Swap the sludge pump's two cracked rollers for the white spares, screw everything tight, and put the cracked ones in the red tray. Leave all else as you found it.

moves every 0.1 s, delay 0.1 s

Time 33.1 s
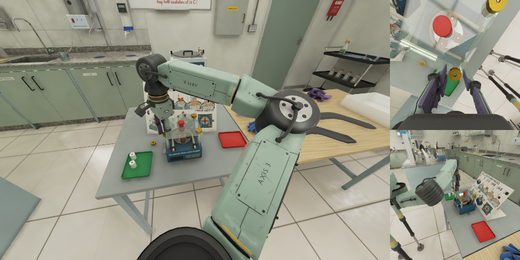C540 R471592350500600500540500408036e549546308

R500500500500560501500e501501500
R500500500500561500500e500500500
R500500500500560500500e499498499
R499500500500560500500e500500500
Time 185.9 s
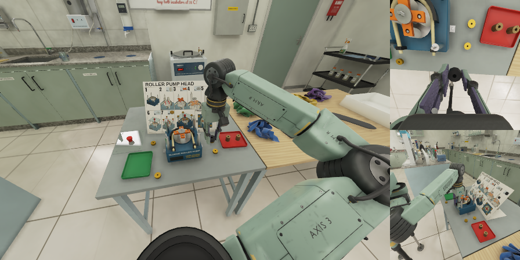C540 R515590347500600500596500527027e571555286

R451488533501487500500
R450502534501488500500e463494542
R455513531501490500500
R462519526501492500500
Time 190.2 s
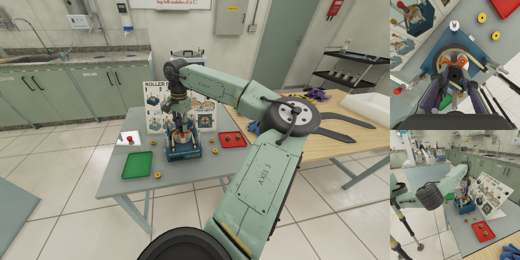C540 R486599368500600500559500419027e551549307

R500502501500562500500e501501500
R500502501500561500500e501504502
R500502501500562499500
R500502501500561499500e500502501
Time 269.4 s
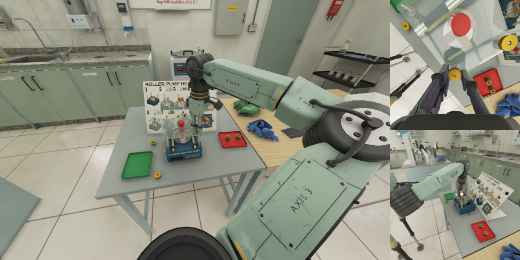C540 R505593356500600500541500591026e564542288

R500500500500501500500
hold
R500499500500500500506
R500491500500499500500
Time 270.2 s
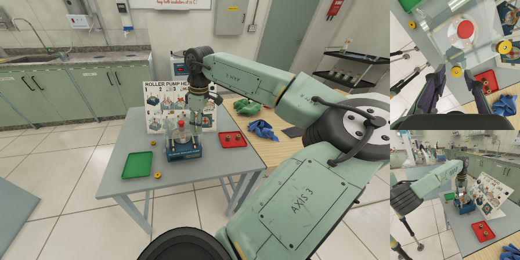C540 R502587354500600500517500599041e563544291

R459500473500443500500e493515521
R457504471500444500500e490516524
R457509471500443500500e487518527
R458515472499443500500e484522530
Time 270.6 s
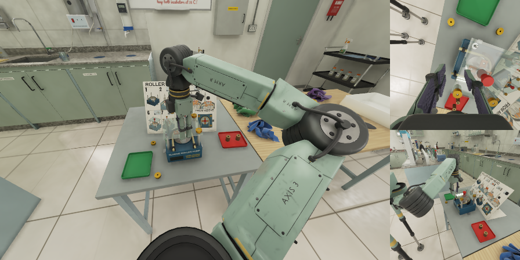C540 R484587343500600500437500578041e559550301

R459521473499442500500e482515526
R464529476499443500500e484512521
R468535477500442501500e485521522
R474541483499444501500e489518517
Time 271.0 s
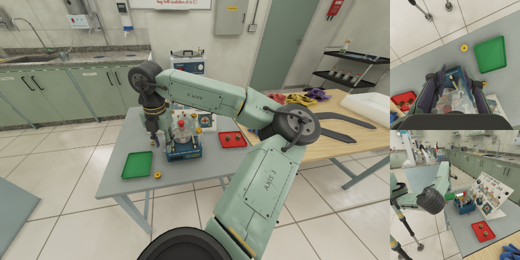C540 R468597332501600500400501503041e552558311

R480547487499442501500e489524516
R487548491500443501500
R493546495500446501500
R498536498500463500500
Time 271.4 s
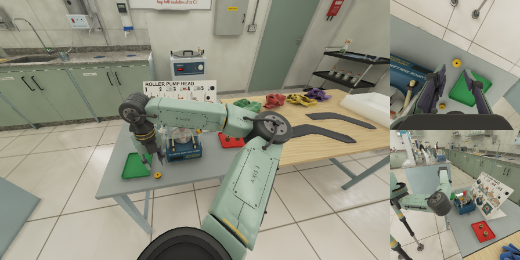C540 R460617327500600500432500427041e549571318

R499523499500483500500
R500512500
R500504500
hold
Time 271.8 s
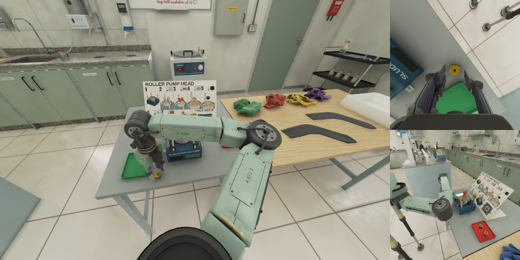C540 R459626327500600500452500412041e549575318

R500499500500500500500
hold
R500501500
R500506500
R500512500
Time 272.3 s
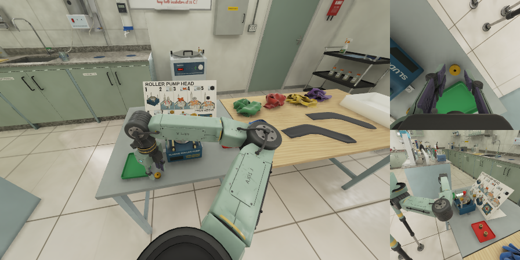C540 R459627327500600500452500412041e549575318

R500513500
R500511500500500500478
R500506500
R500503500
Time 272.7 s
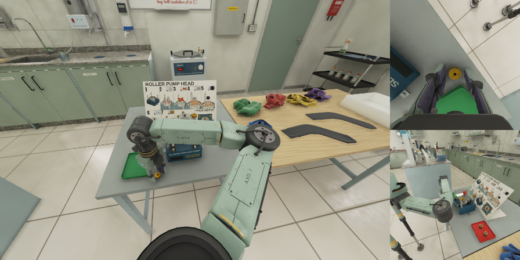C540 R459631327500600500452500412040e549577318

hold
hold
hold
hold
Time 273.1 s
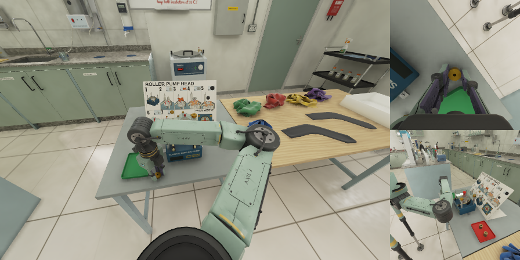C540 R459632327500600500452500412026e549578318

R500500500500500500492
hold
hold
R500489500500490500500
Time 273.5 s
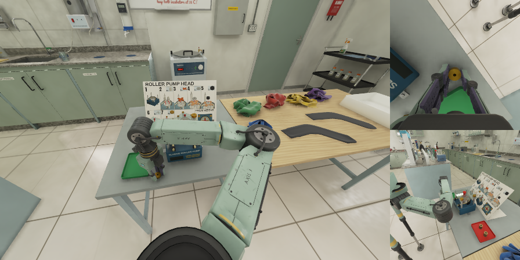C540 R459632327500600500452500412025e549578318

R501476500500478500500
R501466502500462500500e499484499
R502461504500449500500e499477497
R503459506500444500500e499469494
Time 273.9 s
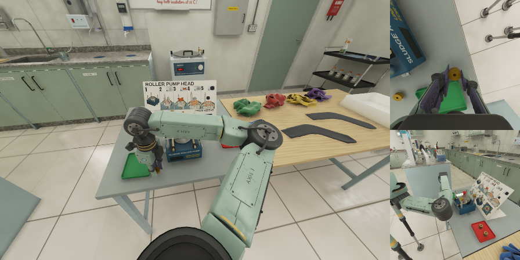C540 R460619327500600500502500400025e549571318

R504459509500443500500e499478496
R505460512500442500500e497494501
R507464515499444500500e498491499
R509465518500444499500e497489499
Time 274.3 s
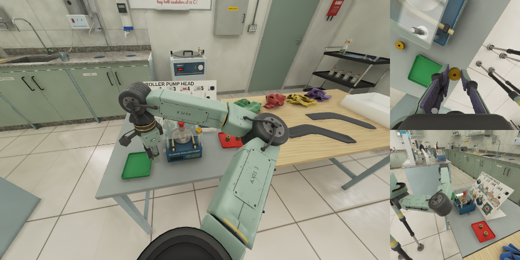C540 R462601332499600500576500435025e548565316

R510466520500444499500e494498504
R510470524500444500500e493507507
R511475526500447500500e497496501
R512480526501447500500e501482494
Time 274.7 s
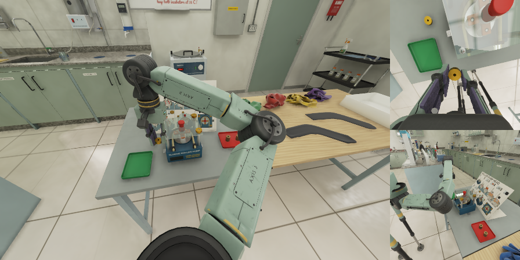C540 R467588342499600499599501511025e546564318

R512485525501447500500e500489497
R510493521501455500500e499499500
R505505511501471500500e502500498
R502511504501483499500e505496495
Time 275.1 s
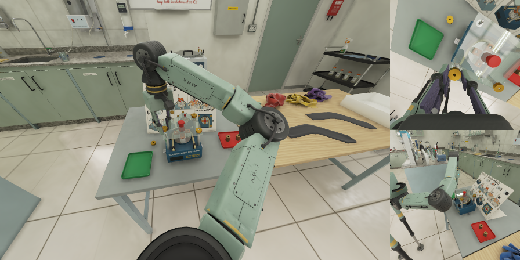C540 R471585350500600500574501567025e546561316

R501513501e505495495
R501514500e506497495
R500513500e505496495
R500510500e504497496
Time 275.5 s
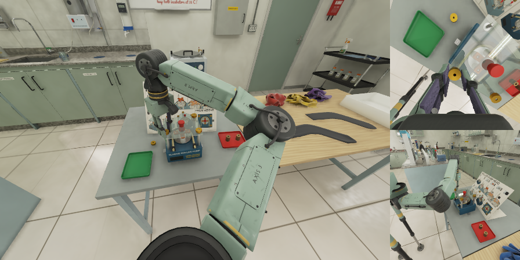C540 R471591350500600500570500571025e549559314

R500505500e502499498
hold
hold
R500502500500525500500
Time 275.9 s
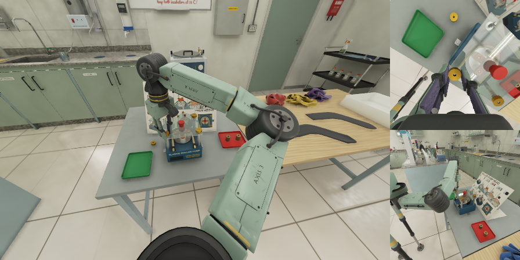C540 R471592350500600500570500571025e549558314

R500502500500550500500
R500502501500561500500
R500502501500561500500e501476488
R500502501500561500500
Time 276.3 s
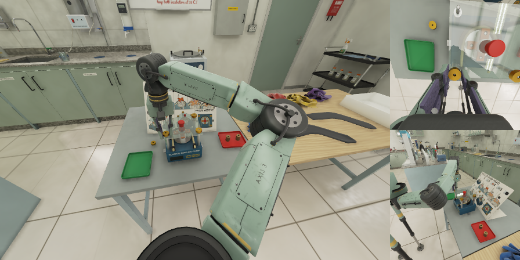C540 R471592350500600500599500510025e549553311

R500502501500561500500e500489494
R501501501500561500500e500495497
R501501501500562500500e501500499
R501501501500562500500e500504502
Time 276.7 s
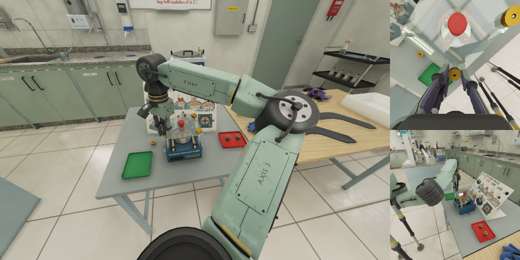C540 R471592350500600500563500422025e549546308

R501501501500563500500e500500500
R501501501500563499500e501501500
R502501501500561499500e500500500
R502501501500561499500e501500499
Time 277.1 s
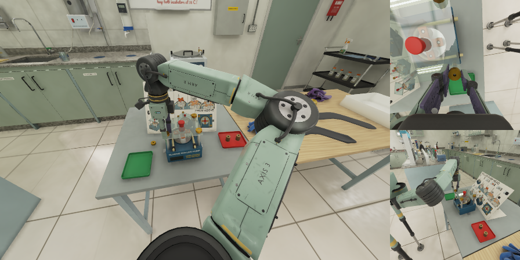C540 R470592350500600500478500402025e549547308

R502501501500563499500e501501500
R502501500500562499500e500498499
R502501500500562499500e501500499
R502501500500562499500e501503501
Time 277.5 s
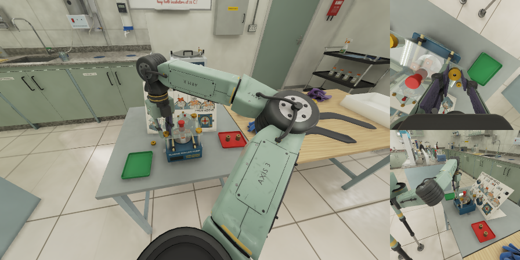C540 R470592351499600500410500457025e549546308

R502501500500561499500e501501500
R502501499500561499500e501501500
R502501499499561500500e500497498
R501501499499563500500e500500500
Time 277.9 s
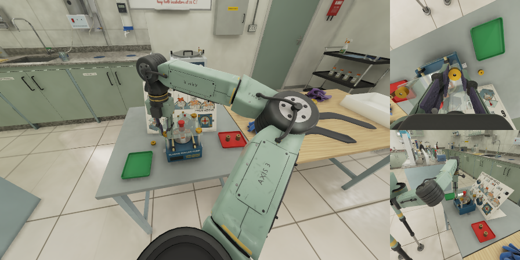C540 R471592351499600500410499543025e549546308

R501501499499559499500e499495498
R501501499499538499500e500498499
R501501499500513500510e501505502
R501500499500480500509
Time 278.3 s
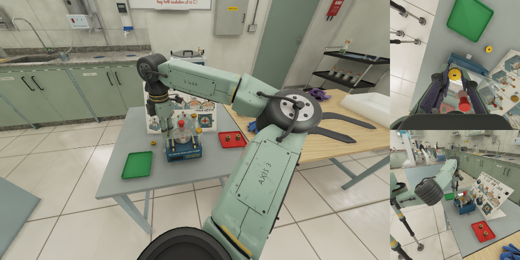C540 R471592351499600501446499584026e549546308

R500500499499454499500
R499499500499441499500
R499500500500440500500
R500500500500439500500e500511505
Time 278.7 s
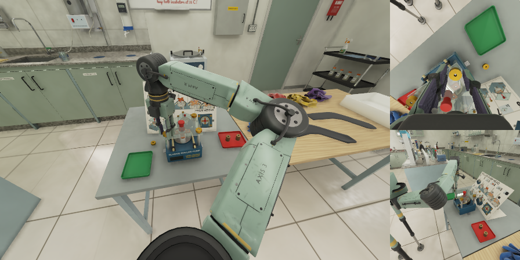C540 R471592350500600500403500523035e549555312

R500500500500439500500e500499500
R500500500500439500500e500499500
R500500500500440500500e501497498
R500500500500439500500e500503501
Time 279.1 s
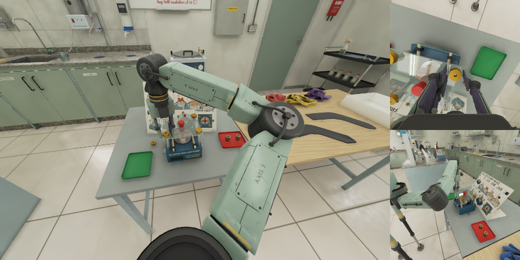C540 R471592350500600500422500438034e549555312

R500500500500440500500e499499500
R500500500500440500500e500501500
R500500500500439500500e500498499
R500500500499439500500e500502501
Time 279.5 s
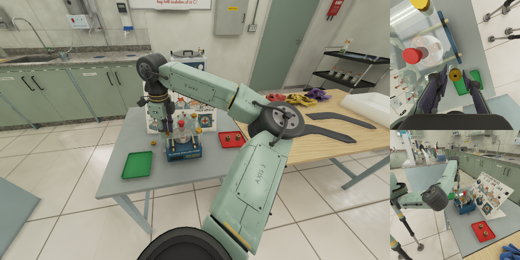C540 R471592350500600500499500400034e549555312

R500500500500439500500e500499500
R500500500500439500500e501499499
R500500500500439500500e500500500
R500500500500440500500e499501501
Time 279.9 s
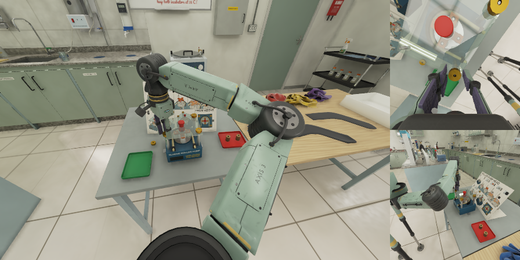C540 R471592350500600500578500437034e549555312

R500500500500439500500e499501501
R500500500500440500500e500497499
R500500500500440500500e499501501
R500500500500440500500e500500500
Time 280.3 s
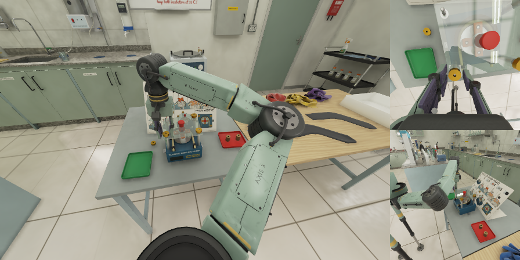C540 R471592350500600500598500522034e549555313

R500500500500444500484e499501501
R501500500500463500500
R500500500500489500500
R500501500500520500500
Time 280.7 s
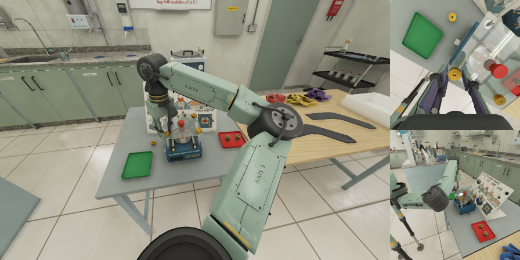C540 R471592350500600500572500569027e549556313

R500500500500547500500
R500500500500558500500e500475488
R500500500500560500492
R500500500500560500500e499489494
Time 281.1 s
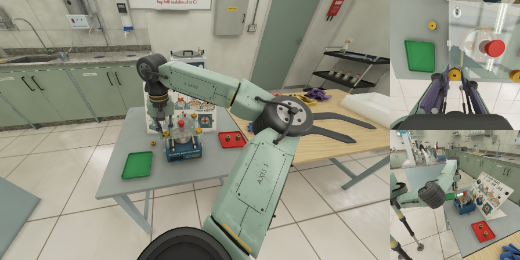C540 R471592350500600500600500499025e549548309

R500500500500561500500e499496498
R500500501500561500500e499499500
R500500501500561500500e499500501
R500500501500560500500e500500500
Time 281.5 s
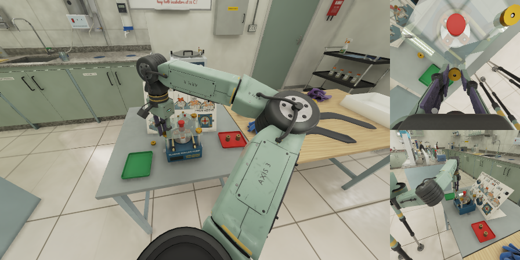C540 R471592350500600500561500421025e549547308

R500500501500560500500e500502501
R501500501500561500500e500502501
R501500501500561500500e500500500
R501500501500561500500e500501501
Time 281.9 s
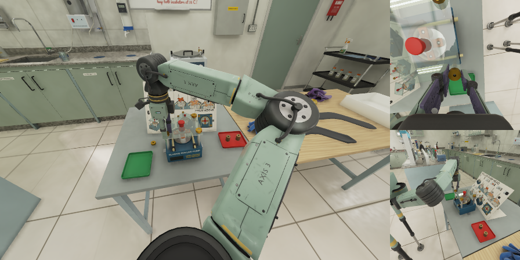C540 R471592350500600500477500403025e549547308

R501500501500561500500e499497499
R501500501500561500500e500500500
R501500501500562500500e500499499
R502500501500561500500e500500500
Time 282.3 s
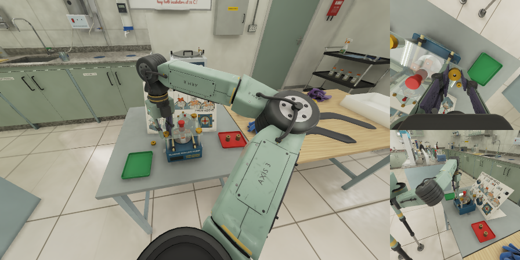C540 R470592350500600500410500457025e549546308

R502500501500561500500e500504502
R502500500500561500500e500501500
R502500500500561500500e500500500
R502500500500562500500e500500500
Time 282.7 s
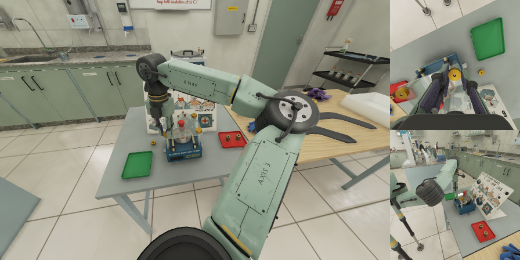C540 R471592350500600500406500534025e549547308

R502500500500558500510e500500500
R501500500500536500509
R501500500500515500500
R501500500500505500500
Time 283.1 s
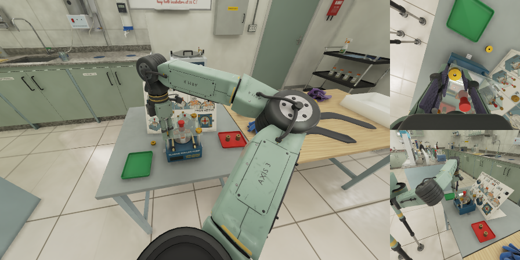C540 R471592350500600500448500586035e549546308

hold
R500500500
hold
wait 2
R500500500500475500500
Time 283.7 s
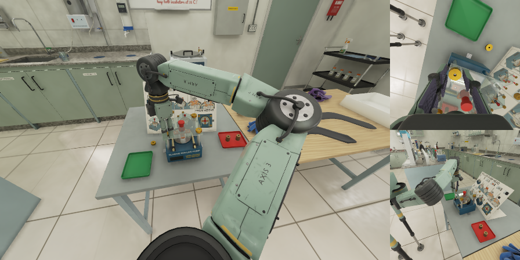C540 R471592350500600500449500586034e549546307

R500500500500450500500
R500501500499440500500e500527514
R500500500500439500500e499521511
R499500500500440500500e499507504
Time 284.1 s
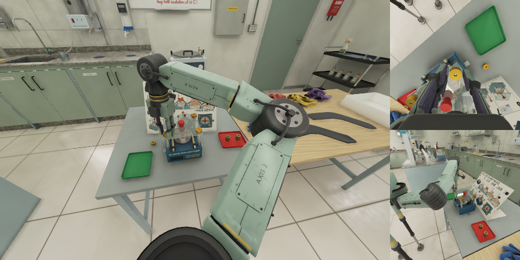C540 R471592350500600500403500523035e549555312

R500500499500440500500e499503502
R500500500500440500500e500502501
R500500500500439500500e500498499
R500500500500439500500e500500500
